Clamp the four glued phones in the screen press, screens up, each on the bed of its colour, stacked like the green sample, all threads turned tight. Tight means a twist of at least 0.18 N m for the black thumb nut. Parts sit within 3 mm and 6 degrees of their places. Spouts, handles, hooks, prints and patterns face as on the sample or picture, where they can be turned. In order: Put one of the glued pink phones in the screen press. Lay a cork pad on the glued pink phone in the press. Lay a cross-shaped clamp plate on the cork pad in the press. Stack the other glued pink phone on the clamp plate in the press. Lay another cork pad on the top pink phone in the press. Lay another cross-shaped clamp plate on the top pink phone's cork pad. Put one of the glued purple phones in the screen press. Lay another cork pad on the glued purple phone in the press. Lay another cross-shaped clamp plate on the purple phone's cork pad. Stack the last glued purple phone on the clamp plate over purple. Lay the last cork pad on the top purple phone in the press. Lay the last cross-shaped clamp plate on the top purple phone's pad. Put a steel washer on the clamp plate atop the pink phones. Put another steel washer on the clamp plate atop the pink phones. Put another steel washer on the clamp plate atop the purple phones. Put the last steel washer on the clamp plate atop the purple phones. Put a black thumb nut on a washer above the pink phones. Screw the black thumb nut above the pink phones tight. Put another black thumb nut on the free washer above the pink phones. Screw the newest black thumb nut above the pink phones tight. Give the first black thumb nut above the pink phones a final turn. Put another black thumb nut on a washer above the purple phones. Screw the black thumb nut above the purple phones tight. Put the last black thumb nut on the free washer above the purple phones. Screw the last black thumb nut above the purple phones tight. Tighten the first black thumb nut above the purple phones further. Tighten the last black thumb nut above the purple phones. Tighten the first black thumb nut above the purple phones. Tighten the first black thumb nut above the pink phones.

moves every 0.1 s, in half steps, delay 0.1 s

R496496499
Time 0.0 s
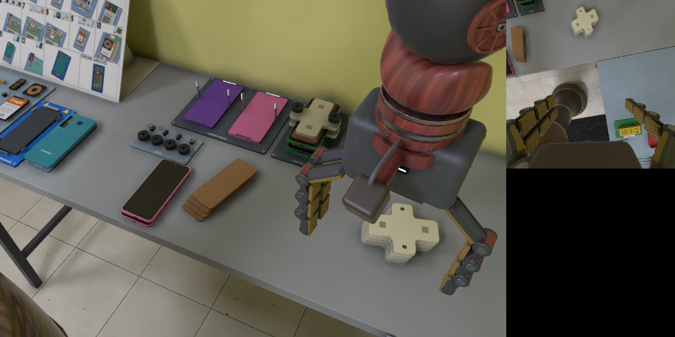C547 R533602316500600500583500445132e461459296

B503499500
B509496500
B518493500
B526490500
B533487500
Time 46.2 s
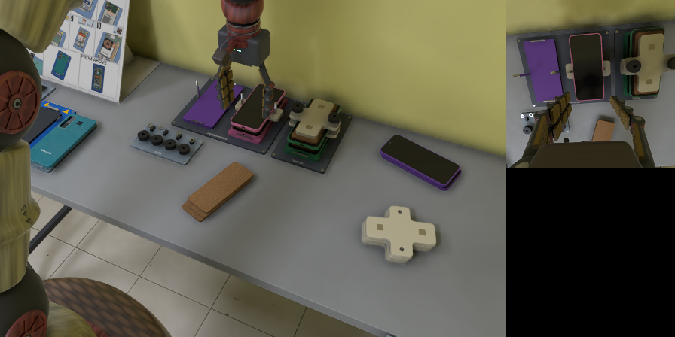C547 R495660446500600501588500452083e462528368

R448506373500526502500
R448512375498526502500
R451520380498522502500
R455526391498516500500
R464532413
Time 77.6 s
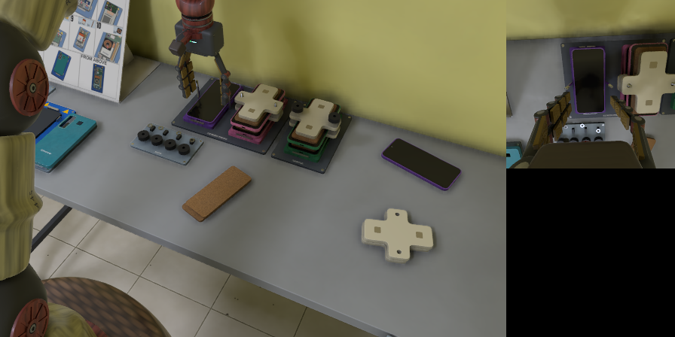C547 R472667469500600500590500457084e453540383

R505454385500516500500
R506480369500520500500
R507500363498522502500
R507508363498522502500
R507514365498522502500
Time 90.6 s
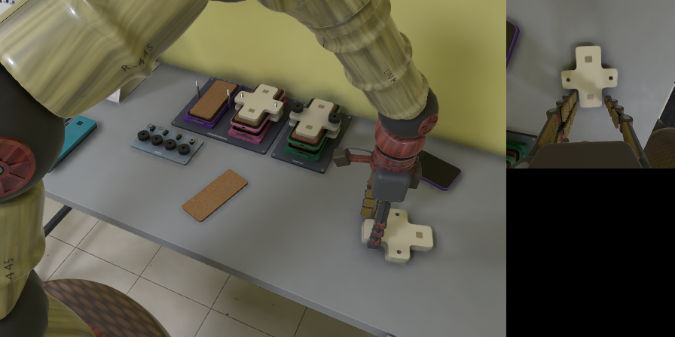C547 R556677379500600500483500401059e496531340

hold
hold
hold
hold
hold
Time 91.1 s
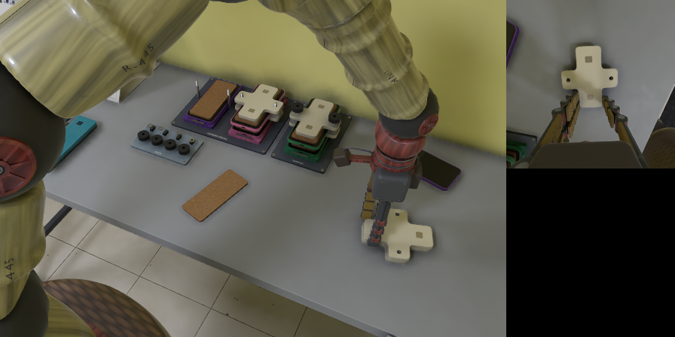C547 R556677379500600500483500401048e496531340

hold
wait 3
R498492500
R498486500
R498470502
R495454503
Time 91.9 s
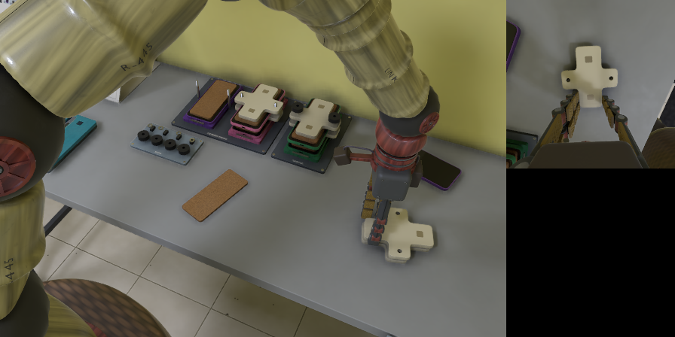C547 R556676379500600500483500401047e496531340

R485432511
R472422525500498500500
R451428551500490500500
R428450573500480500500
R413474587500468500500
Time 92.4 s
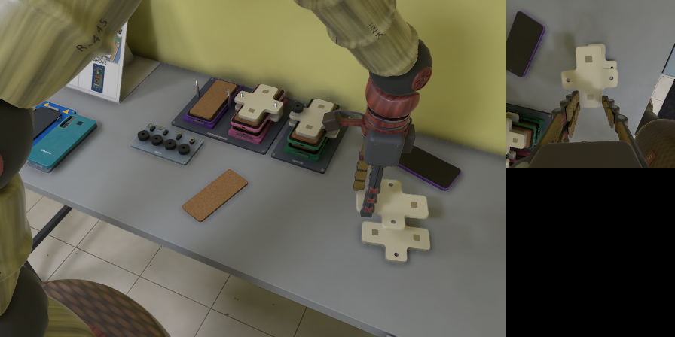C547 R549661386500600501487501401047e487523338

R410486590500462500500
R410496590500456502500
R410496590502454502500
R410498590502450502500
R410496590502446500500
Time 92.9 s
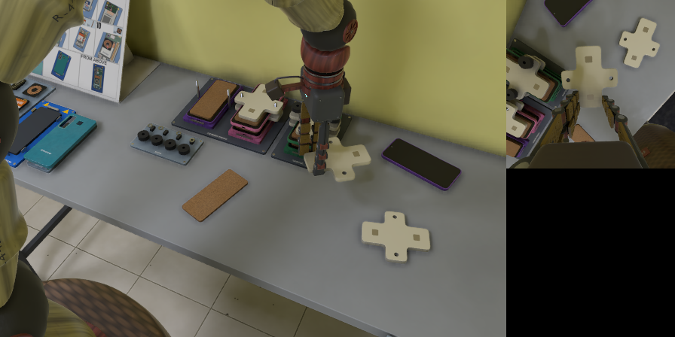C547 R527658409500600500522500403047e476521347

R410498592502444500500
R410496592502444500500
R410498590502446502500
R412498590502448502500
R413498588502450502500
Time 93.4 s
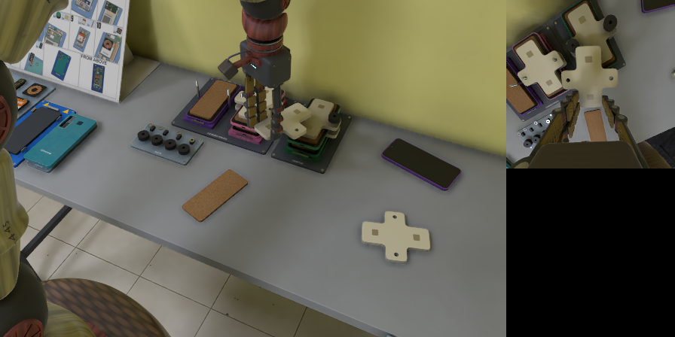C547 R504658432500600500564500423047e466523358

R412496590502452500500
R412496590502458500500
R413498588502464500500
R420500582502472500500
R428502573502482500500
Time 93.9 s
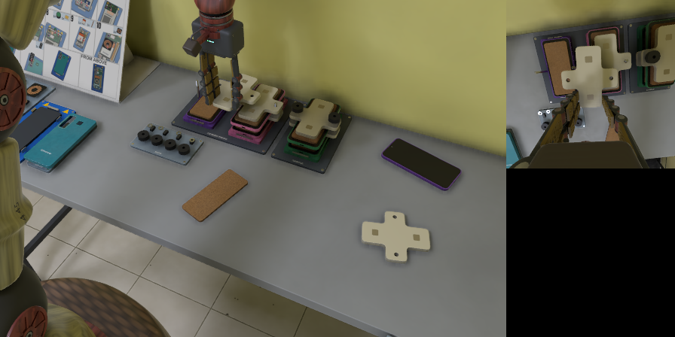C547 R481658455501600500588499452047e457529371

R443504558502492502500
R459506543
R477508522
R491508506502500500500
R498504498
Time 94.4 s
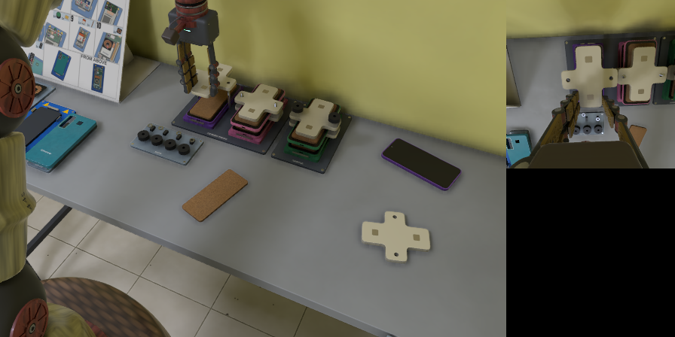C547 R470660466500600500590500457047e451535379

hold
hold
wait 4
R503496495
hold
hold
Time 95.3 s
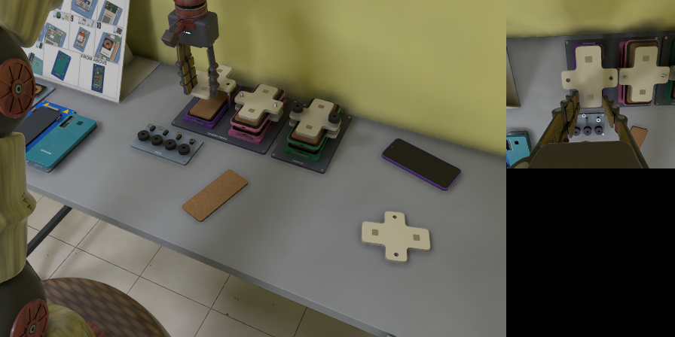C547 R470661466500600500590500457047e451536379

hold
hold
R498498498
R499502496
R499506496
R499508496
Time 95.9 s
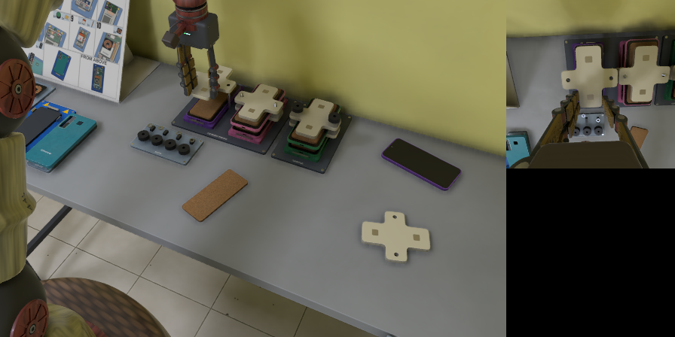C547 R470662466500600500590500457047e451536379

R498508498
R500506498
R500506498
R501508496
R501508496
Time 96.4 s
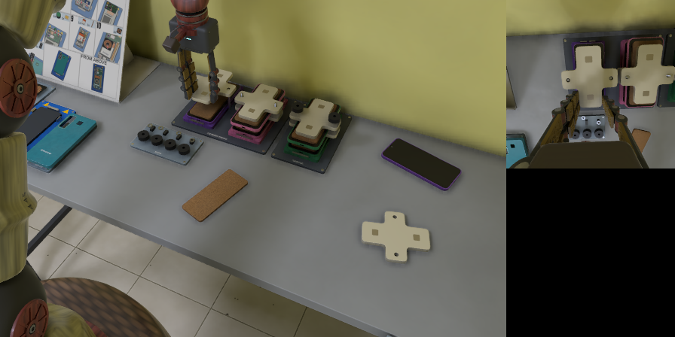C547 R470665466500600500590500457047e451537380

R501508496
R500508498
R500508498
R500508498
R501506496
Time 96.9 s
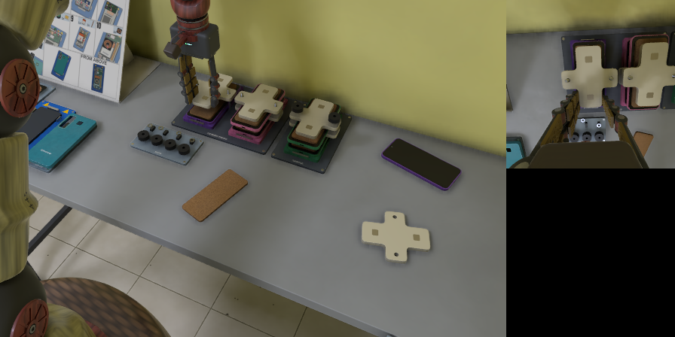C547 R470668466500600500590500457047e451539381

R499506496
R501506496
R500508498
R500508498
R500508498
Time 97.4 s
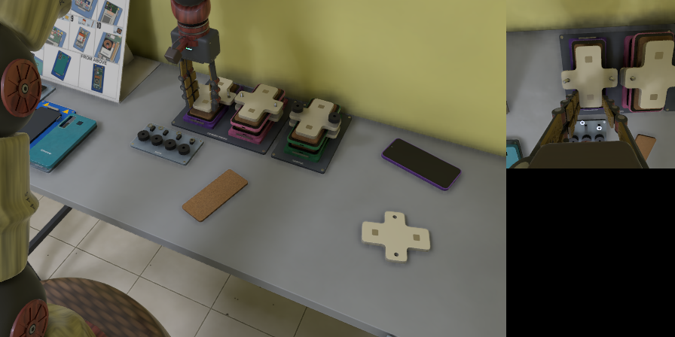C547 R470671466500600500590500457047e452540382

R501506496500500500510
R501502496
hold
hold
hold
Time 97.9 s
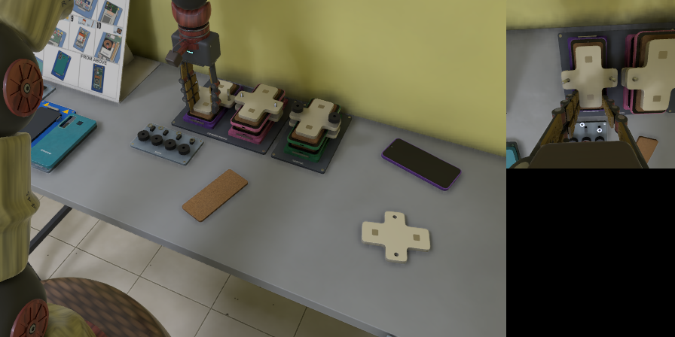C547 R470672466500600500590500457048e452541383

hold
hold
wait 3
R500488498
R501474496
R507452493
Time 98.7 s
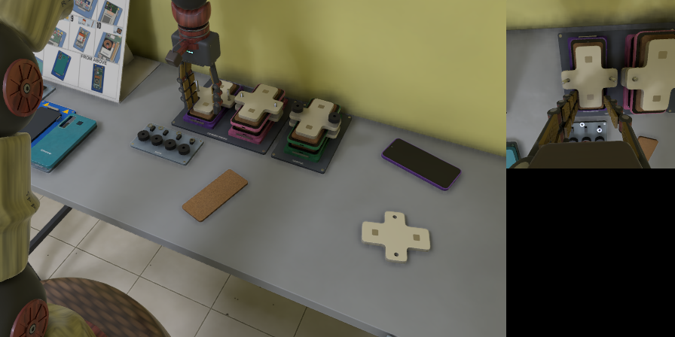C547 R470672466500600500590500457057e452541383

R521436486
R550430473
R578438457500500500528
R603456445500496500500
R612472441500490500500
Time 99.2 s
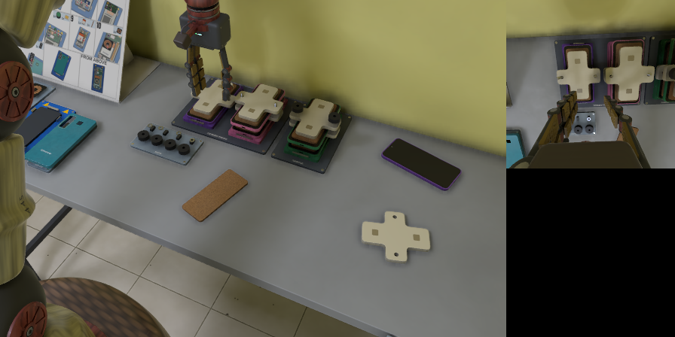C547 R476660463500600501590500457057e455533376

R617486438498480500500
R617486438498468500500
R617488438500458500500
R619486438500452500500
R620490441500448498500
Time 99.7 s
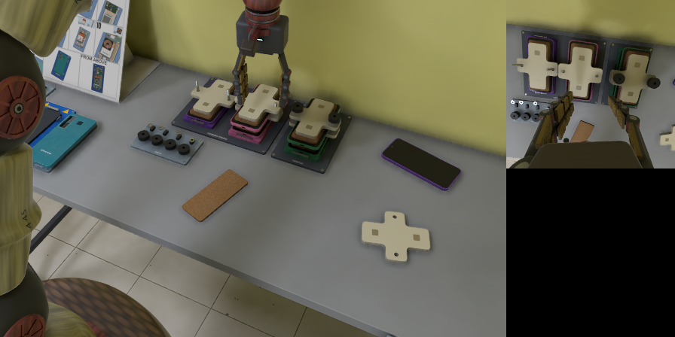C547 R507655447499600501597501477078e468530367

R621494445500444498500
R622500449500442498500
R624502452498442498500
R626506454498442498500
R625510458500442498500
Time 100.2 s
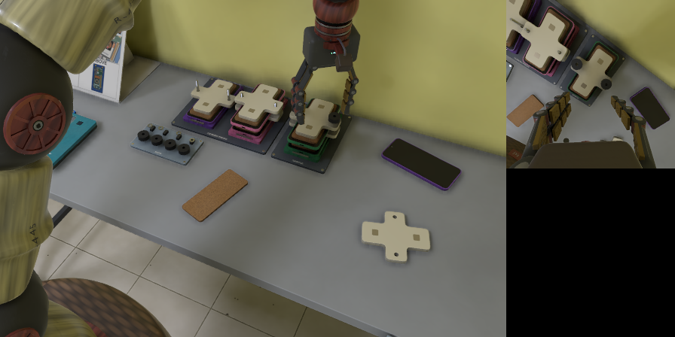C547 R535654436499600501598501519085e483533362

R626512462502446498500
R626516464500450498500
R625518466500456498500
R623522468500462498500
R617530468500474498500
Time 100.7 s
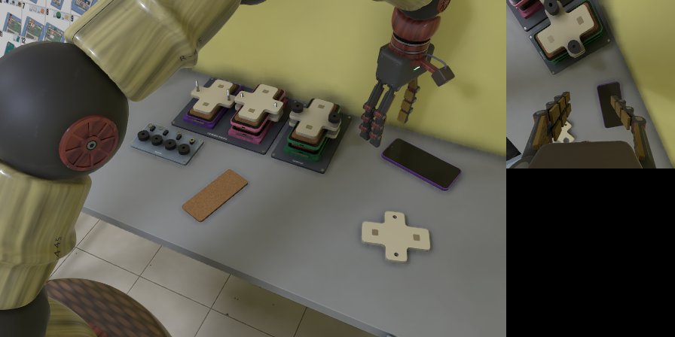C547 R567657426499600501579500562085e501545360

R606540470500486498500
R578550479500494498500
R549552488
R520542494501500496500
R504528499
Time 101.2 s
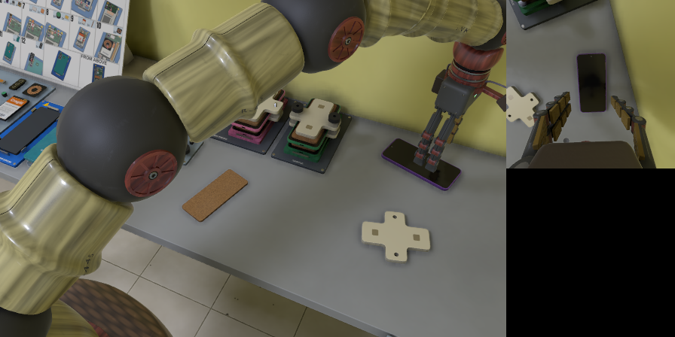C547 R594669420498600500567501574085e515563360

R498510500
hold
R498498500
hold
hold
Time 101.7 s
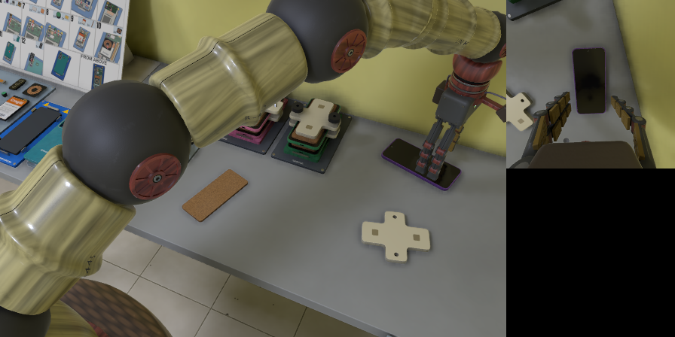C547 R595673419500600501567499574085e516566360

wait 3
R496496499
R494496501
R492496500
hold
hold
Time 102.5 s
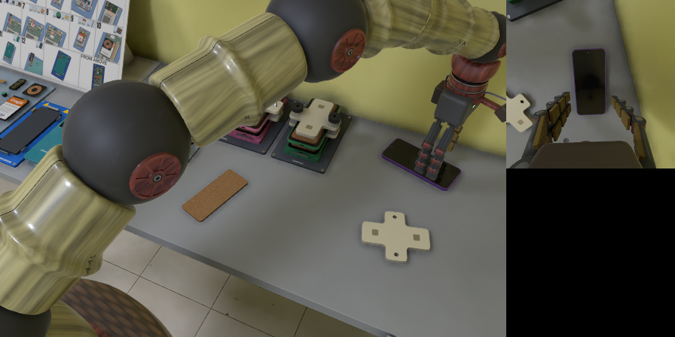C547 R595673420500600501567499574085e516565360

hold
R498504500
R496512501
R496524501
R496526501
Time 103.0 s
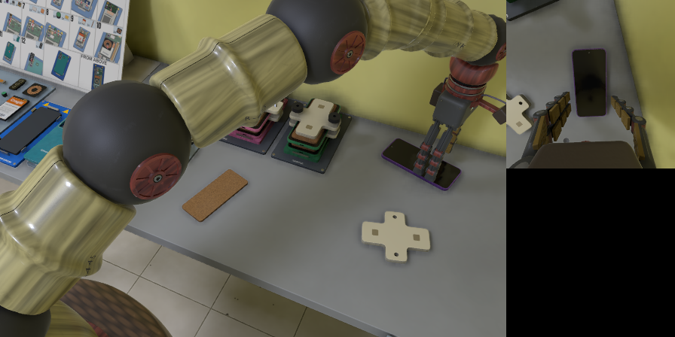C547 R595675420500600501567499574085e516566361

R496524499
R498514500
hold
hold
R496496497
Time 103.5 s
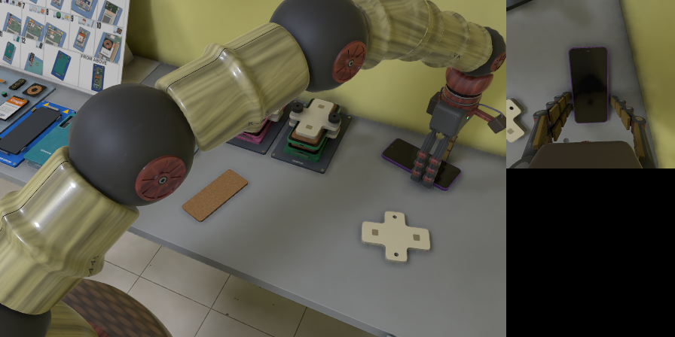C547 R595680420500600501567499574085e517570361

R496498497500500500483
hold
R496496499
hold
hold
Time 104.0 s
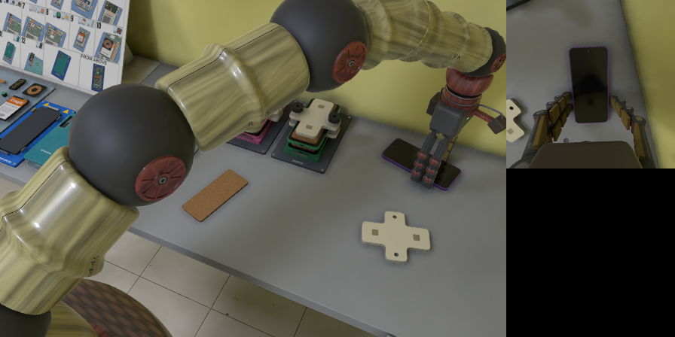C547 R595680420500600501567499574085e517570361

hold
R498496500
hold
hold
hold
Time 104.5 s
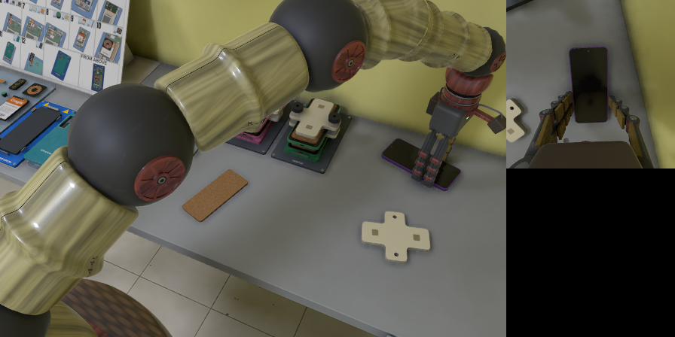C547 R595680420500600501567499574074e517569361

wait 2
R496492499
R496486499
R496472499
R496452499
R489430502
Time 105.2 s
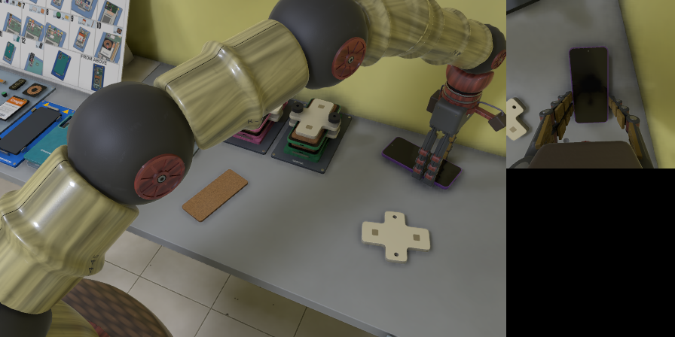C547 R595678420500600501567500574073e517568361

R476412505
R447408512
R421414519
R393438525500508500500
R382460529500518502500
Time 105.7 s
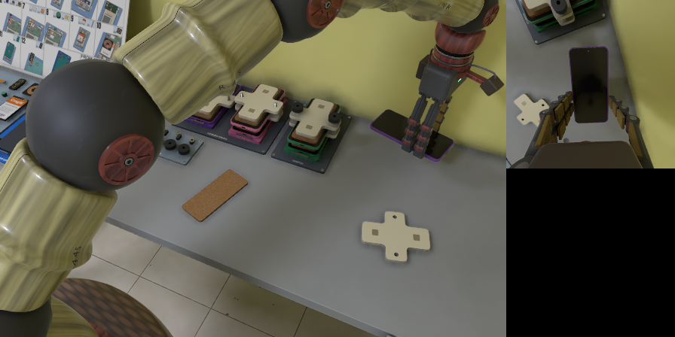C547 R586661422501600501567499574073e509552359

R374478530500528502500
R375482532500536502500
R375482534500544502500
R375484534500550502500
R376486536500552502500
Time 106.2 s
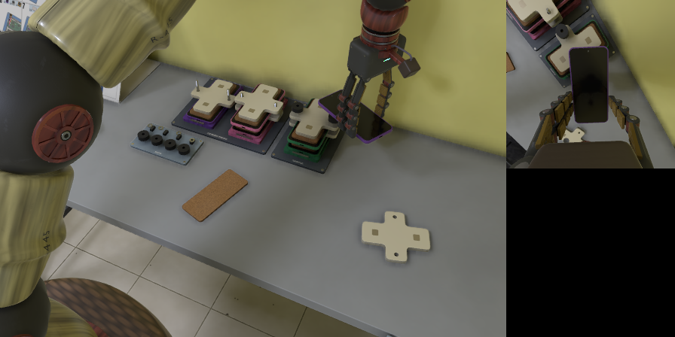C547 R552654431501600501586499551073e491537361

R378490541500554502500
R381492545502556502500
R382496550502556502500
R383500552502554502500
R387500557502554502500
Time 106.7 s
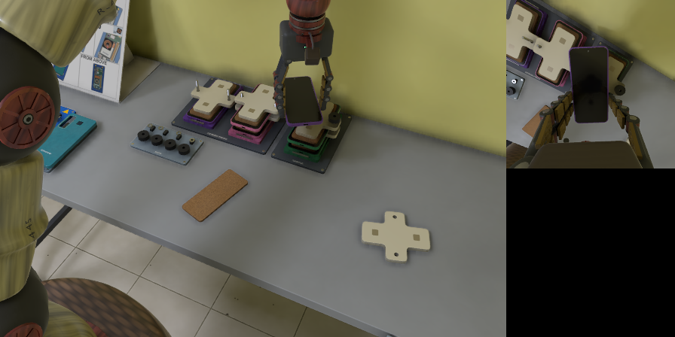C547 R522654442501600500600499505073e476530364

R388504559502552502500
R392506562502548500500
R391506564502540500500
R392506562502534500500
R396506561502524502500
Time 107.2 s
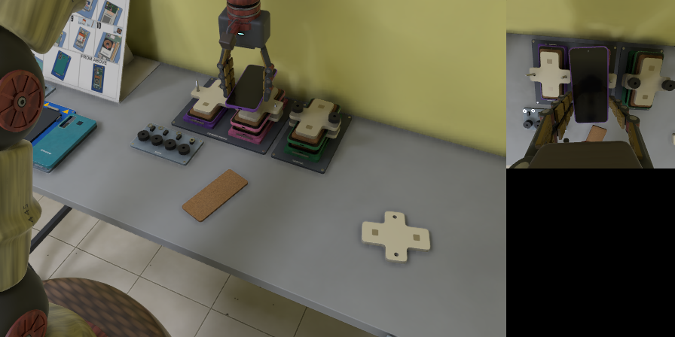C547 R494656457501600500594499465073e463532372

R403510556502512502500
R419514547502504500500
R438516534
R463516519
R484512507
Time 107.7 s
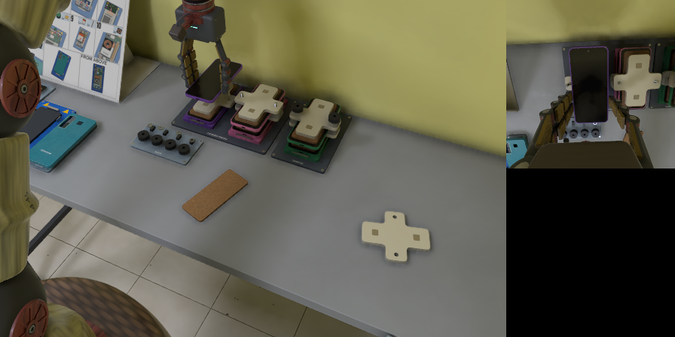C547 R472660470501600500590499457073e453537380

R496506499
Re505506517
hold
hold
hold
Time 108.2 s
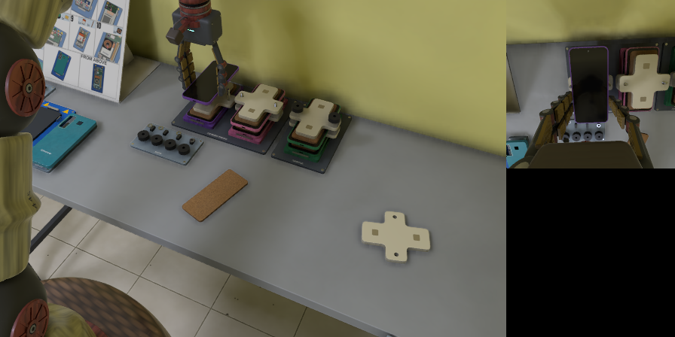C547 R471662470500600500590500457073e452538382

hold
hold
R503494495
R505494495
hold
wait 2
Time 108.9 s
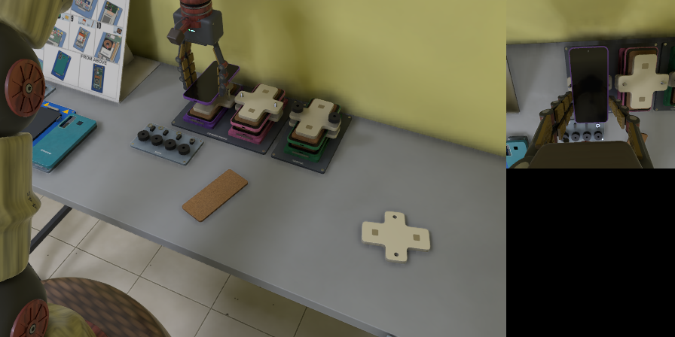C547 R472662470500600500590500457073e452538382

R500500500
R500506500
R500518500
R500526500
R500530498
R500526498
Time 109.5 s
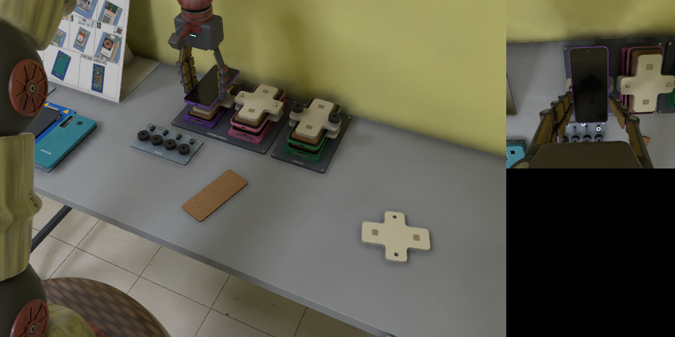C547 R472666471500600500590500457073e452540384

R501516496
R501508496502500500510
R500502498
hold
hold
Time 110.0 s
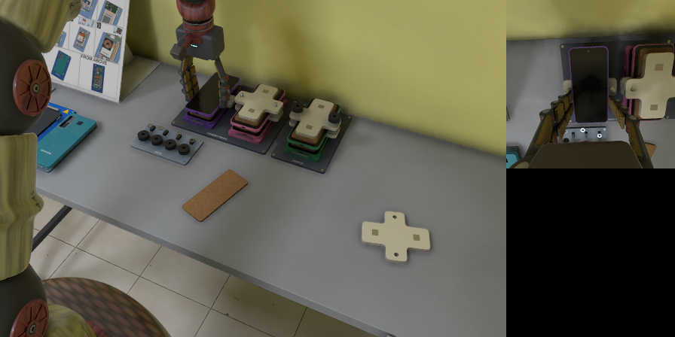C547 R472671471500600501590500457073e453543385

hold
hold
hold
hold
R501486496
R499474494
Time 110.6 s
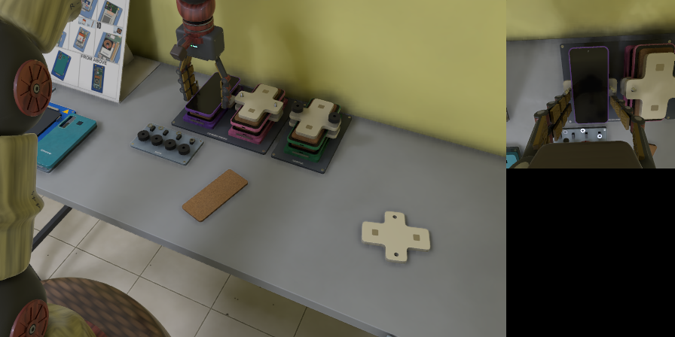C547 R472672471500600501590500457084e453543385

R501452486
R500440469
R503442435500504500500
R502458400498510500486
R503478376498516502500
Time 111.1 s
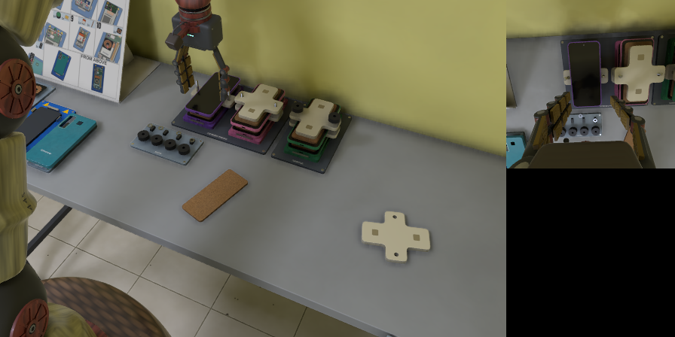C547 R472661462500600501590500455084e452534378

R502494368500520502500
R503506364500522500500
R503512366498522500500
R502516368498520500500
R502520368498518502500
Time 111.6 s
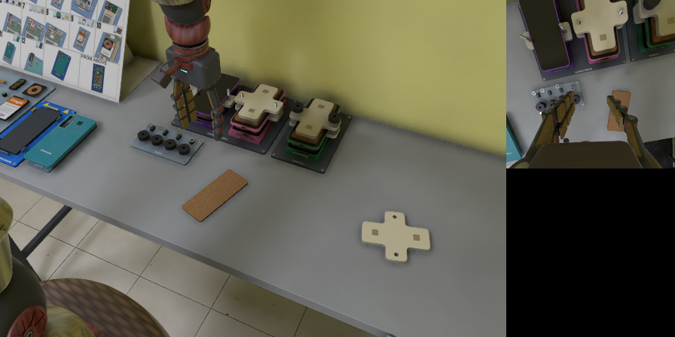C547 R473661430500600502581501441070e451520359

R503524372498516502500
R502528380498512500500
R501532402
R501534427
R502530460
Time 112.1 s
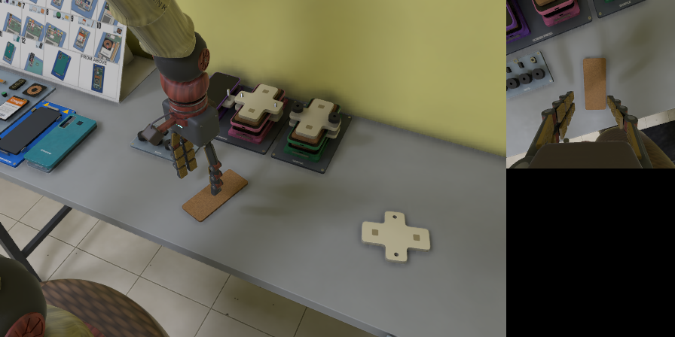C547 R474669402500600502574501433070e452515345

R502524482
R501512494
hold
hold
Re507500516
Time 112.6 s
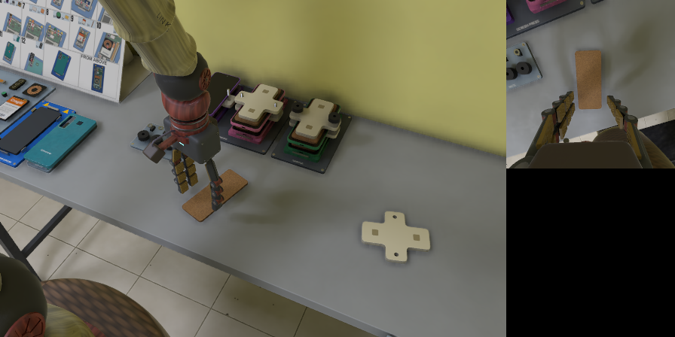C547 R474674398500600501574500433070e453516346

hold
R500498498
hold
hold
R500504500
R500512502
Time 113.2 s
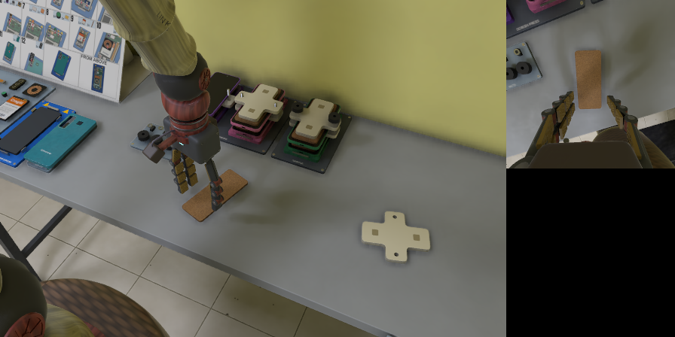C547 R474674398500600501574500433070e453516347

R499522504500502500500
R500524502
R500522500
R501514496
R501506496
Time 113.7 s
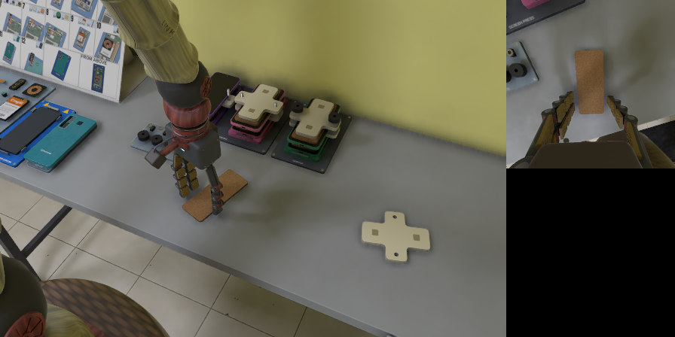C547 R474679399500600501574500432070e455519351

hold
hold
R500496498500500500485
hold
hold
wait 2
